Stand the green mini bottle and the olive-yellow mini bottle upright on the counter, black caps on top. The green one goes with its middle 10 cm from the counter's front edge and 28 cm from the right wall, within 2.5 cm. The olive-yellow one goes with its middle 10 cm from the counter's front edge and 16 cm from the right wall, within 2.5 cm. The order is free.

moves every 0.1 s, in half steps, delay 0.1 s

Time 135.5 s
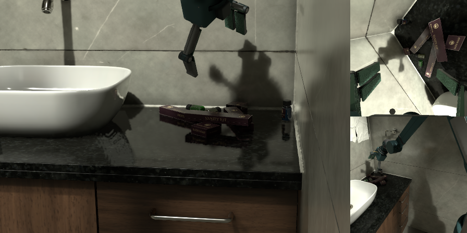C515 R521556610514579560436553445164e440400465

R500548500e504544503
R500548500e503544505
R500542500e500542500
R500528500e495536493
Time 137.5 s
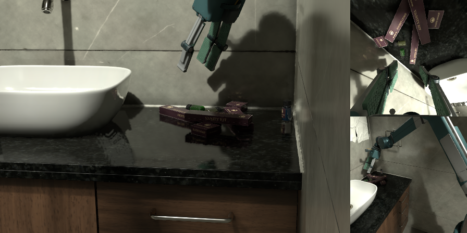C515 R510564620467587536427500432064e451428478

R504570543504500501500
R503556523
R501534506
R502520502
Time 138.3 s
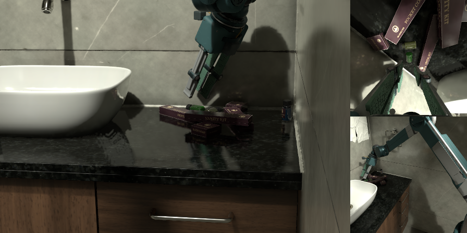C515 R510582631465586537427500431036e457442489

hold
R498516498498498500500
R499534496
R500542498500498500500
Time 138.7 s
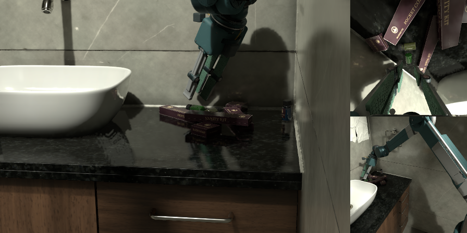C515 R510585630465587536428500431036e457442489

R500538498
R500534498
R500524500
hold
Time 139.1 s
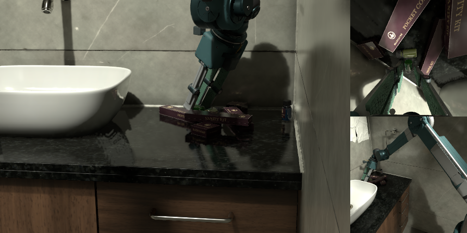C515 R510592630465586536428501430037e459446491

R500516500
hold
hold
R500506500
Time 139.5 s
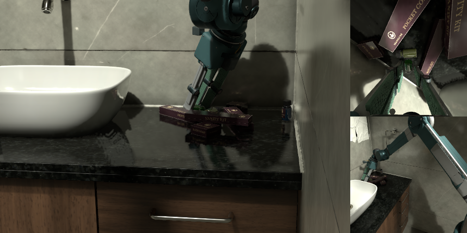C515 R510592630466587537429502430037e459446491

R500500500498500502478
hold
R500500500
hold
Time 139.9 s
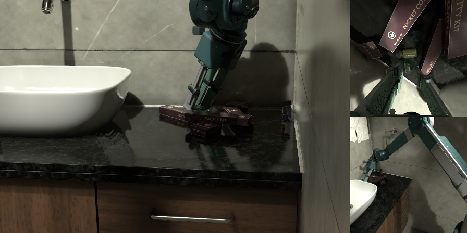C515 R510592630466587536429501430028e459446491

hold
hold
R500500500500500502491
hold
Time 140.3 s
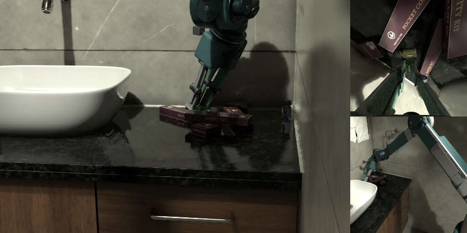C515 R510592630465587536429500430022e459446491

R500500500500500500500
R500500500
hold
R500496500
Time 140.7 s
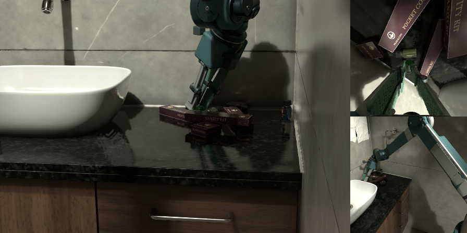C515 R510592630465587536429500430022e459446491

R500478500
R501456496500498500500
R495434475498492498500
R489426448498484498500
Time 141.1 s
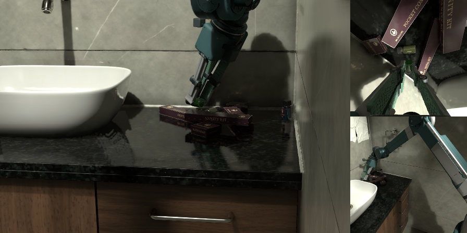C515 R510585629465587535430500429023e458444490

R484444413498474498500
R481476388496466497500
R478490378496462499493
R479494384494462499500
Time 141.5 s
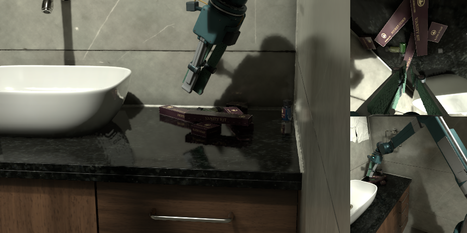C515 R506575608462588527445502416014e454431479

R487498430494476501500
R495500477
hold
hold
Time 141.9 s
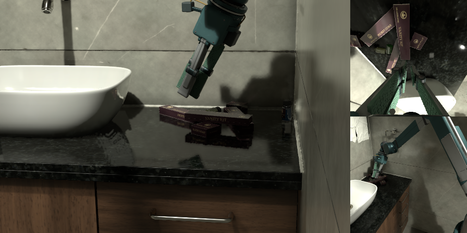C515 R504574596459589521457501410015e452426473

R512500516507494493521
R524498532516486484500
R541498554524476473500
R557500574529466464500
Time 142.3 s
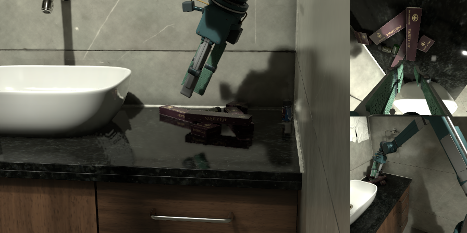C515 R508574601464590524465511407036e452426474

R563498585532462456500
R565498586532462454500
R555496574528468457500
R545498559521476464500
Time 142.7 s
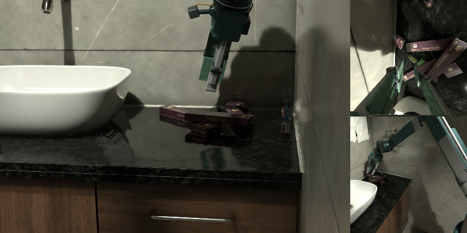C515 R521574619482592536501537407036e453430478

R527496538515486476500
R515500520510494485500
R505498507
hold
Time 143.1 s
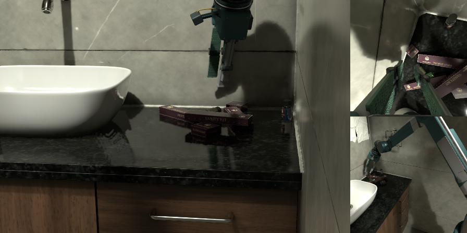C515 R526573626491590542516543411036e452431480

R502500500502500498500
hold
hold
hold
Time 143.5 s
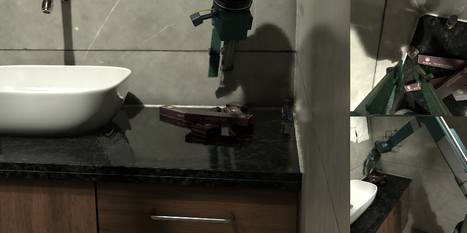C515 R526573626492590543516544412036e452431480

R497502495500494488503
R491506493499484476500
R483508490497474459500
R480510487495464447500
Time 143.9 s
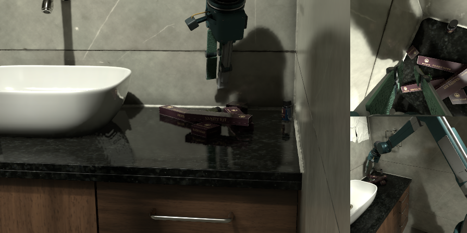C515 R525574625500590543529541414036e450429479

R474510484490460440500
R478512483486462440500
R480514487485468446500
R484518488486474458500
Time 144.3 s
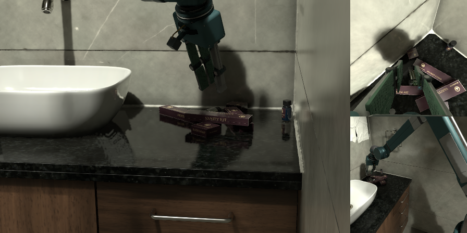C515 R521577622526587541566515426039e439422478

R489522494491486477500
R498520498495496491500
R500512502
hold
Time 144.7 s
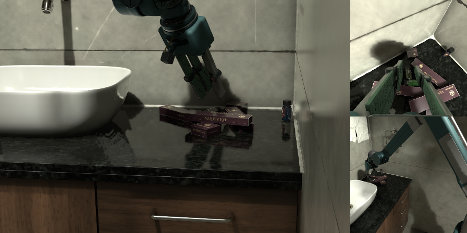C515 R519581621536584540574500433039e435422480

hold
hold
R500516500
R500532500
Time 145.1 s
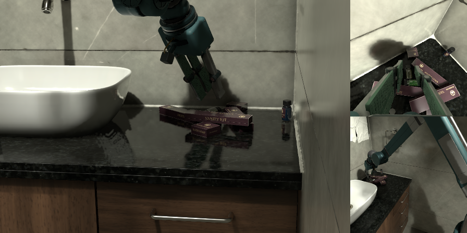C515 R519581621536585539574500433039e435423480

R502540500
R500538500
R500534502
R500522500
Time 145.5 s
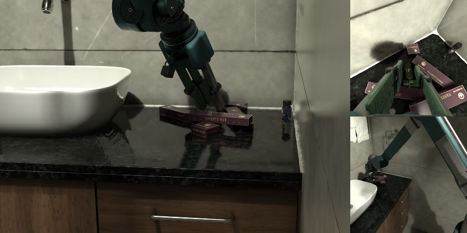C515 R519590621536584540574500433039e437427484

R500512498
hold
hold
R500502500
R500498500498500500476
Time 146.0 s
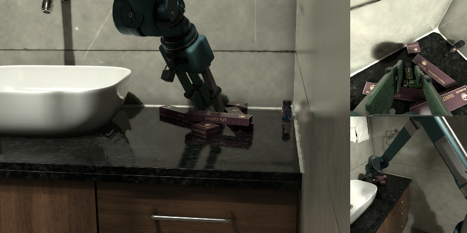C515 R519591621536585540574501432039e438428485

hold
hold
hold
hold
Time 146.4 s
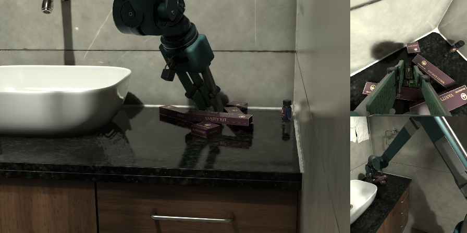C515 R519591621536585539574500432023e438428485

hold
hold
R500500500500500500490
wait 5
R500480500
R498458498
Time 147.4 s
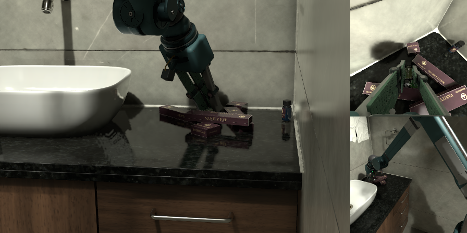C515 R519591621536585539574500432023e438428485

R496434483496490501500
R492426467492478501500
R486444440487460504500
R481476419485444506500
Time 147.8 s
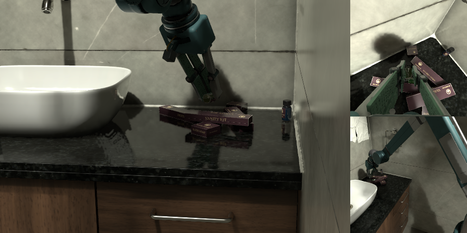C515 R518578617532587538579498439023e435420477

R480490409485436508500
R476492406485434508500
R478496406488434511500
R478500406492432511500
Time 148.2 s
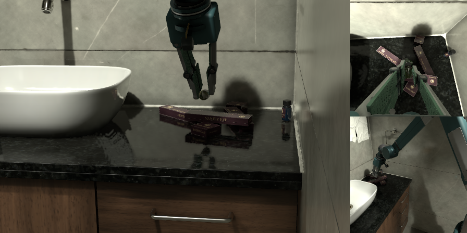C515 R513574598512591539598495480023e436412464

R480506407496432512500
R478512406499432510500
R478516406503432510500
R478518406507434511500
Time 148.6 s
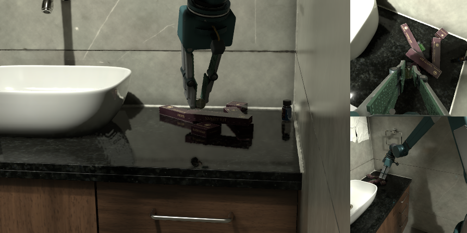C515 R509575577488592537595500531023e441409455

R478522406510434514500
R480528412513436512500
R485546433511452510500
R491560458505470509500
